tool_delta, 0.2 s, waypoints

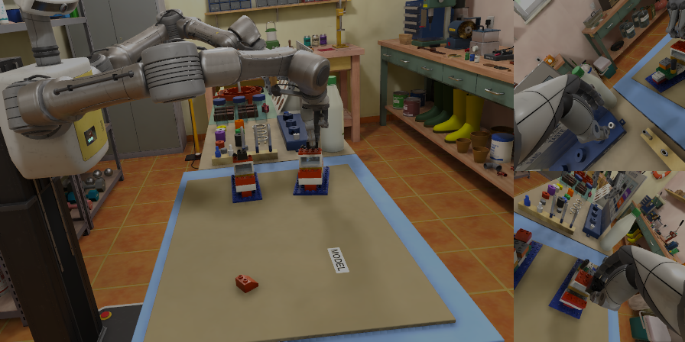R 119 365 1094, 0 100 0, 24 0 97, 25, tips 15 30 134, 26 71 135, 8 72 135, -11 47 60. L 50 292 1445, 0 100 0, -99 0 17, 44, tips 14 -21 134, 26 -81 135, 7 -81 135, -11 -44 71. Base. Camera 520, -4 37 93, 100 9 0

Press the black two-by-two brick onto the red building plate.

R514521503500500494485t504539482i497480493m498478490r500499500 L500500500500500500499t500501500i500499500r500500499 B500500500
